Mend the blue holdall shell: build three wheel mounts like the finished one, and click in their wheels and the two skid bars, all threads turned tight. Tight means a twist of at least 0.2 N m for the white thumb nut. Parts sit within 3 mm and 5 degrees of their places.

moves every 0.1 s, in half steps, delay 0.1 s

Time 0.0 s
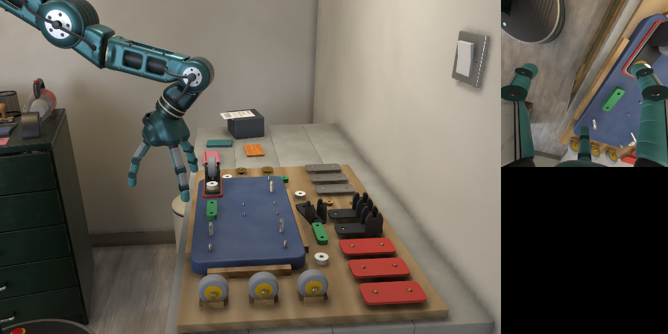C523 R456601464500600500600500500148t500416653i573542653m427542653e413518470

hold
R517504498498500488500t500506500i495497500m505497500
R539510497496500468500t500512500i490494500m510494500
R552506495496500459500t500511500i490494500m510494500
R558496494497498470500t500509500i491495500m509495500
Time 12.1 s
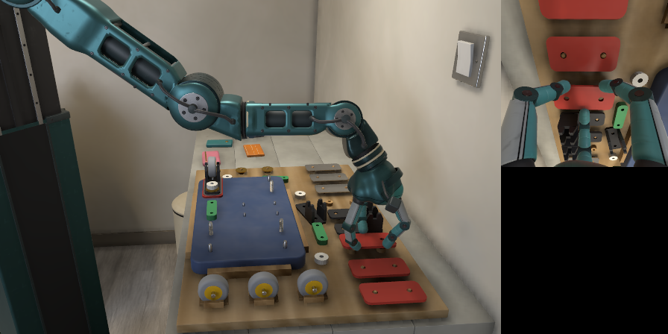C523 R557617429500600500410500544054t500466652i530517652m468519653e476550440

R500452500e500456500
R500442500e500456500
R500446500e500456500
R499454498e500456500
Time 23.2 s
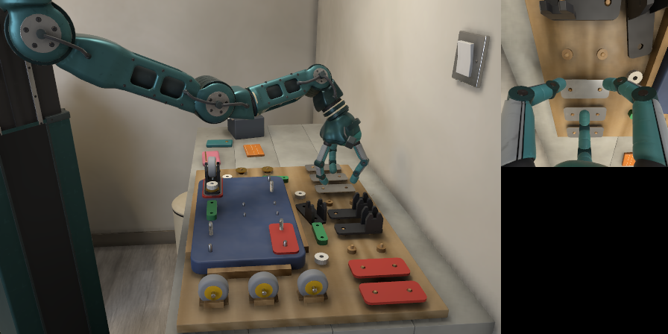C523 R554614496500600500411500545065t500459653i535520653m465520652e478559476

R497528499t500508498i490494497m510494498
R499530498t500502500i497498500m503498500
R499526498t500499501i502501501m499501501
R500518500
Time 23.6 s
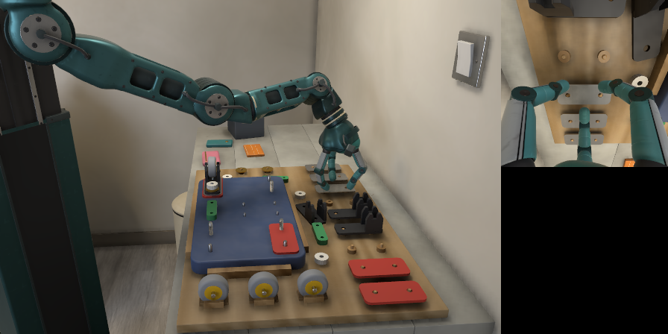C523 R553619496500600500410500544053t500464652i529517652m470517652e478560476

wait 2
R500500500
hold
Rt500503500i497498500m502499500
Rt500509500i492496500m507496500
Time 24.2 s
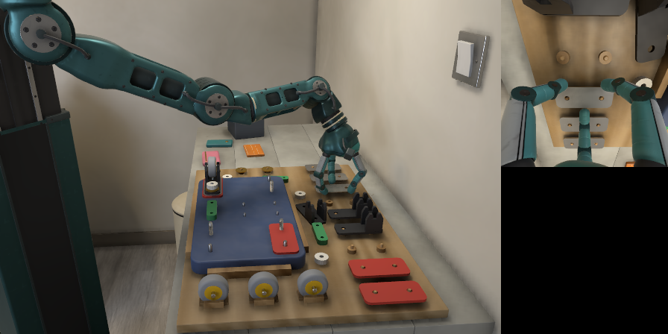C523 R553621496500600500410500544059t500462653i532519653m467519652e478560476

Rt500512500i489494500m510494500
Rt500503500i498499500m502499500
Rt500503499i494497498m506497498
Rt500503498i494496497m508496497
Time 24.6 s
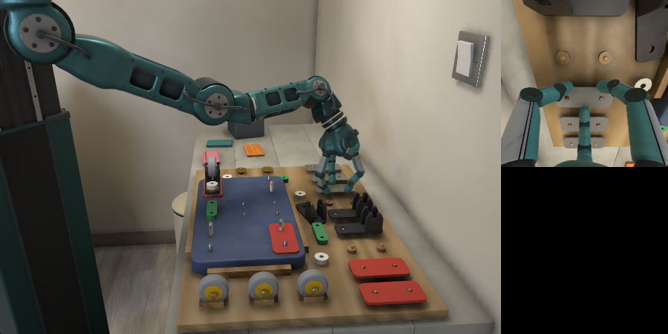C523 R553621496500600500410500544046t500470653i527515653m471517653e478560476

hold
hold
hold
hold
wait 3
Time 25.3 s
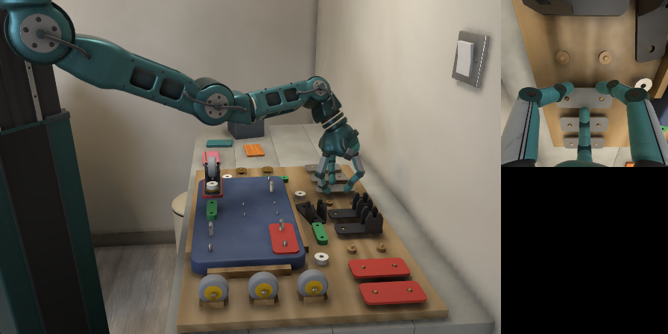C523 R553621496500600500410500544044t500472651i525514652m470517653e478560476

hold
R500496500
R500492500
R500490500
R500488500
R500486500
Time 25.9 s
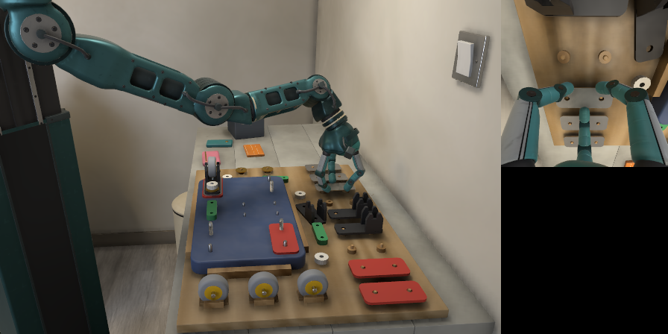C523 R553620496500600500410500544044t500472651i525514652m470517653e478560476

R500488500
hold
hold
hold
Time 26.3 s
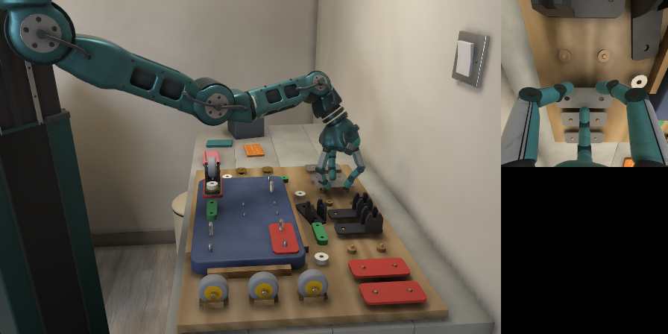C523 R553618496500600500410500544044t500472651i525514652m470517653e478560476

R499496498
R500488500e497492499
R500478500e499478498
R500466500e500466500
R499456498e497464499
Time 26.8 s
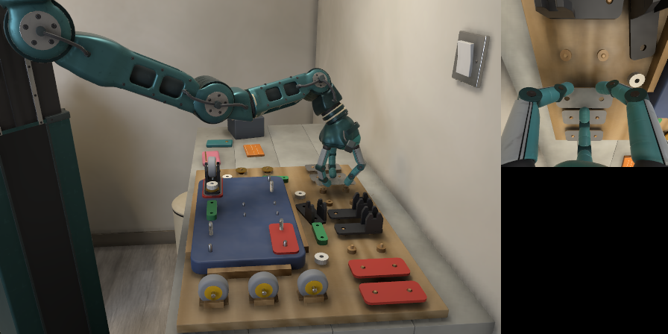C523 R553615496500600500410500544044t500472651i525514652m470517653e478558476

R499452498e497462499
R500454500e500460500
R500460500e500462500
R500464500e498464501
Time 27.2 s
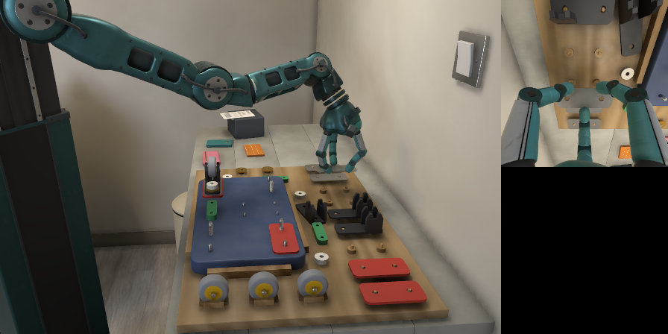C523 R553606496500600500410500544044t500472651i525514652m470517653e478550476

R500466500e497464499
R500464500e498462501
R500462500e498462501
R500462500e498462501
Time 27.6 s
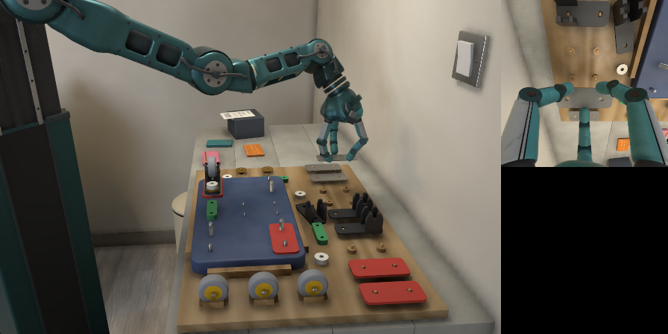C523 R553599496500600500410500544044t500472651i525514652m470517653e478543476

R500462500e497462499
R500462500e497462499
R500462500e497462499
R500460500e499462498
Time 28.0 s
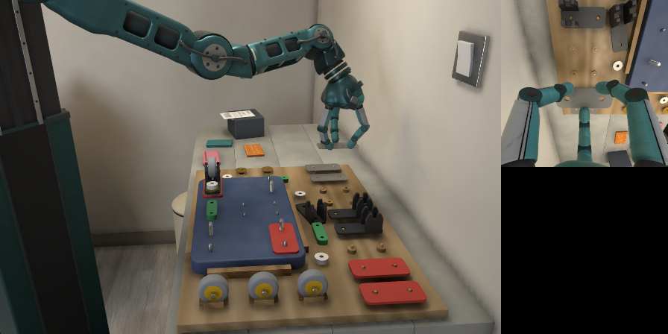C523 R553591496500600500410500544044t500472651i525514652m470517653e478535476

R500460500e500464500
R500466500e497466499
R500466500e497466499
R499466498e497466499
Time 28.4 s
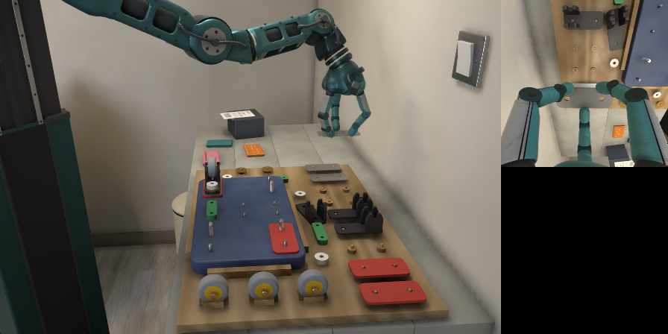C523 R554583496500600500410500544044t500472651i525514652m470517653e478527476

R500462500e497464499
R499464498e497464499
R500462500e500462500
R500464500e498464501
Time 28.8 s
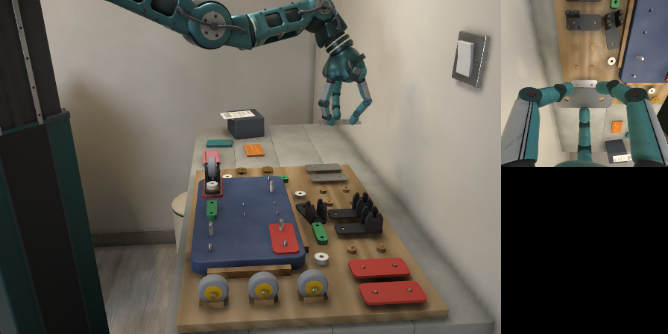C523 R553576496500600500410500544044t500472651i525514652m470517653e478520476

R500470500e498466501
R500482500e497470499
Re497482499
hold
